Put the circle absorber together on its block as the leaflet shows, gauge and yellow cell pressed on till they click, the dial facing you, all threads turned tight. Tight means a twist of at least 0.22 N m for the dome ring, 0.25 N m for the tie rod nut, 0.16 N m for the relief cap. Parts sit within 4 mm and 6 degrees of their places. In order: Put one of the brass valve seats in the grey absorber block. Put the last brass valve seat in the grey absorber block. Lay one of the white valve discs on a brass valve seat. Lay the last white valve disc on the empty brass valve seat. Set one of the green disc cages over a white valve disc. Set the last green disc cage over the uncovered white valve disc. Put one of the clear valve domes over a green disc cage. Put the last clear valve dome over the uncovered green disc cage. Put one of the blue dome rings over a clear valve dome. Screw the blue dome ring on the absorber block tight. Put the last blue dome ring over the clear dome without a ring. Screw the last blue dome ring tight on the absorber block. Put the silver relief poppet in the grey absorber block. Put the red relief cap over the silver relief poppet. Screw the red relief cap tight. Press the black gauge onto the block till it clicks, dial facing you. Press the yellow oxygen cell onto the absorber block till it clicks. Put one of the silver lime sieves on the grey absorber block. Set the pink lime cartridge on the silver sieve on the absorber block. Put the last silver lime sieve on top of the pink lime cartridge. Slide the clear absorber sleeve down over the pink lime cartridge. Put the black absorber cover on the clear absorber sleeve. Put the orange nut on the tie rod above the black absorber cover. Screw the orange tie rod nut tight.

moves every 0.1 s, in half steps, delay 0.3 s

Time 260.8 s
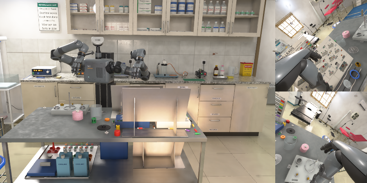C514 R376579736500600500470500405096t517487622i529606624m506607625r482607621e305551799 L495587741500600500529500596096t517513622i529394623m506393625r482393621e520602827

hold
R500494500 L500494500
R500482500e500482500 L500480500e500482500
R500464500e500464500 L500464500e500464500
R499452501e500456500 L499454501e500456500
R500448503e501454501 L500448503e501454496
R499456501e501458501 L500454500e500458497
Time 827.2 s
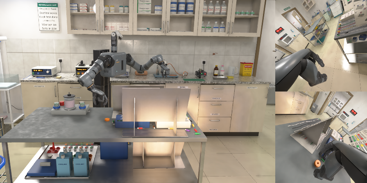C514 R430636674500600500598500519049t517514623i526579625m506579625r487541566e383601749 L575610867501600501427500569012t517473623i525434625m506456575r487460567e510604948

R526556486497472500500
R511532494499484501500
hold
hold
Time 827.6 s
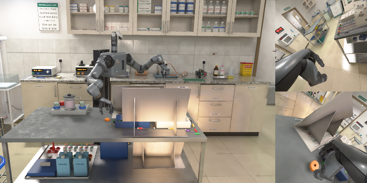C514 R440651668500600500589500545051t517513623i527580625m506580625r487541566e401597739 L576610867501600501427500569012t517473623i525434625m506456575r487460567e510604948

hold
R500520500
R501538501
R501542501
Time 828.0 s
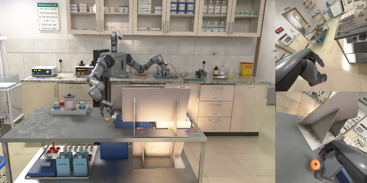C514 R440652668499600500588501547051t517513623i527580625m506580625r487541566e403597739 L575610867501600501427500569012t517473623i525434625m506456575r487460567e510604948

R500536500
R500522500
hold
hold
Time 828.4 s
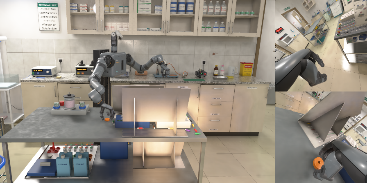C514 R441661668500600500588500547051t517513623i527580625m506580625r487541566e406598739 L575610867501600501427500569012t517473623i525434625m506456575r487460567e510604948

Rt500503500i500497500m500497500
Rt500505500i500495500m500495500
Rt500505500m500495500
Rt500504500i500495500m500495500
Rt500504500i500495500m500495500
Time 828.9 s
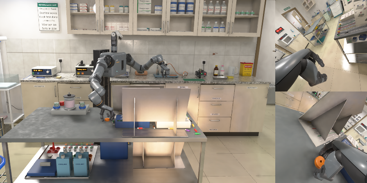C514 R440661668499600500588501547048t517514623i526579625m506579625r487541566e407598739 L575610867501600501427500569012t517473623i525434625m506456575r487460567e510604948

Ri500495500m500495500
Rt500504500i500495500m500495500
Rt500504500i499495500m500495500
Rt500499500i499494500m500495500
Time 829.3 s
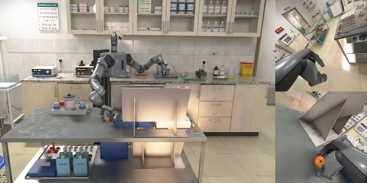C514 R440661668499600500588501547036t517520623i526572625m506572625r487541566e407598739 L575610867501600501427500569012t517473623i525434625m506456575r487460567e510604948

Rt500502500i500498500m500499500
Rt501508499i500497499m500498499r500500499
Rt501515497i500496498m500497498r500500497
Rt501515497i500495498m500495498
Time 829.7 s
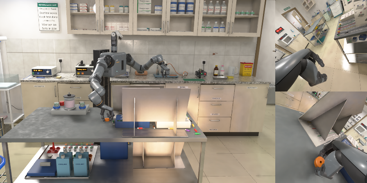C514 R441661668499600500588501547032t516520624i525568625m506567625r487541566e407598739 L575610867501600501427500569012t517473623i525434625m506456575r487460567e510604948

Rt501514497i499492498m500493498r500500497
Rr500500497
hold
Rr500500497
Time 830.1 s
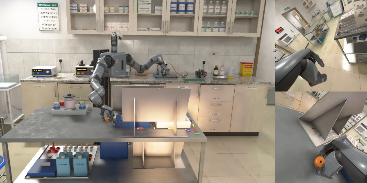C514 R440662668499600500588501547029t516523623i526569624m506568624r487541564e407598739 L575610867501600501427500569012t517473623i525434625m506456575r487460567e510604948

R499496501501502499500
R497482503501506499500t502514497r500501497
R496466507500512500500
R487454521500526500500
